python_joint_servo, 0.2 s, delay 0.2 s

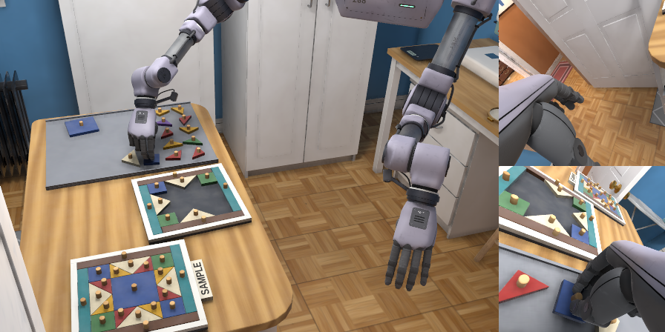R joints -20 58 82 89 -35 -47, 348 -579 33, 0 0 -100, 94 35 0, 5, tips 15 36 124, 21 59 125, 5 54 125, -11 40 65, -27 38 59. L joints 19 -12 81 -12 -64 2, 594 186 104, 0 0 -100, -100 0 0, 96, tips 15 12 123, 26 -105 124, 5 -106 125, -16 -106 122, -40 -102 103. Torso joints 716. Base. Camera 1466 193 894, -77 -31 -56, -38 92 1
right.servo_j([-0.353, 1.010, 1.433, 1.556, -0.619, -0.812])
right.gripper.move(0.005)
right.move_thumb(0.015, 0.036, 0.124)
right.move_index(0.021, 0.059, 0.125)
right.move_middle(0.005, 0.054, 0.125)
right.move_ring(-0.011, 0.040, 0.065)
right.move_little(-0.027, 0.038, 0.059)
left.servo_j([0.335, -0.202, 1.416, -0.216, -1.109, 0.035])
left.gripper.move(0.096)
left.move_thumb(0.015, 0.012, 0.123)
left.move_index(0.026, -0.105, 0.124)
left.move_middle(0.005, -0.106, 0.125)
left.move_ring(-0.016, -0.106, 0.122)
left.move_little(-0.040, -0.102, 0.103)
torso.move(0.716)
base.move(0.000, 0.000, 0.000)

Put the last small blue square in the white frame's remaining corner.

right.servo_j([-0.373, 1.033, 1.453, 1.566, -0.606, -0.794])
right.gripper.move(0.000)
right.move_thumb(0.015, 0.040, 0.123)
right.move_index(0.021, 0.056, 0.124)
right.move_middle(0.005, 0.052, 0.124)
right.move_ring(-0.011, 0.041, 0.061)
right.move_little(-0.027, 0.038, 0.056)
